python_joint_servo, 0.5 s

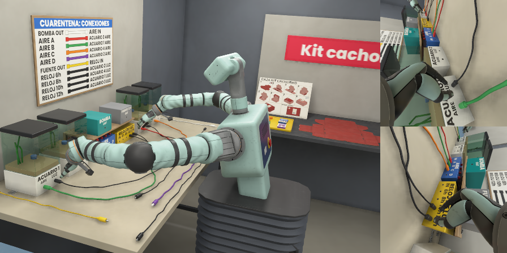R joints 74 76 -62 88 100 -39 -41, 671 -316 897, 56 -23 -80, 38 92 0, 9, tips 13 24 104, 13 54 105, 6 36 62. L joints 79 80 -73 86 117 -33 -60, 665 340 894, 58 20 -79, -33 94 0, 9, tips 12 -24 104, 13 -54 105, 5 -36 62. Torso joints 164. Base. Camera -153 1342 1501, 30 -91 -30, -94 -33 7
right.servo_j([1.294, 1.332, -1.084, 1.542, 1.754, -0.678, -0.724])
right.gripper.move(0.009)
right.move_thumb(0.013, 0.024, 0.104)
right.move_index(0.013, 0.054, 0.105)
right.move_middle(0.006, 0.036, 0.062)
left.servo_j([1.384, 1.401, -1.266, 1.505, 2.040, -0.579, -1.049])
left.gripper.move(0.009)
left.move_thumb(0.012, -0.024, 0.104)
left.move_index(0.013, -0.054, 0.105)
left.move_middle(0.005, -0.036, 0.062)
torso.move(0.164)
base.move(0.000, 0.000, 0.000)

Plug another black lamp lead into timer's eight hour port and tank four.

right.servo_j([1.353, 1.407, -1.148, 1.618, 1.458, -0.793, -0.074])
right.move_index(0.013, 0.054, 0.106)
left.servo_j([1.527, 1.493, -1.429, 1.608, 1.659, -0.608, -0.336])
left.move_thumb(0.012, -0.023, 0.104)
left.move_index(0.013, -0.055, 0.105)
